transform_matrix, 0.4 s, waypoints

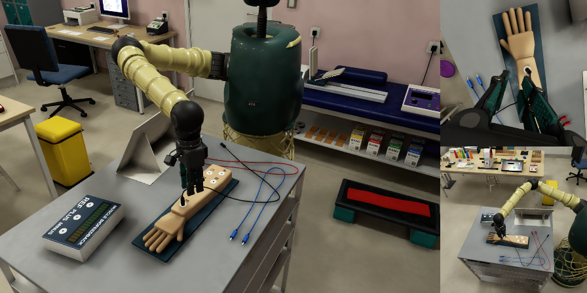R 849 -49 156, 0 0 -100, -71 -71 0, 27. Base. Camera 1581 256 800, -81 -24 -54, -28 96 -1
matrix: 0.708 -0.706 0.000 0.849 -0.706 -0.708 0.003 -0.049 -0.002 -0.003 -1.000 0.156; gripper: 0.027
base: 0.000 0.000 0.000

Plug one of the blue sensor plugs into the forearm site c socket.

matrix: 0.764 -0.553 0.334 0.840 -0.508 -0.833 -0.218 0.014 0.399 -0.003 -0.917 0.146
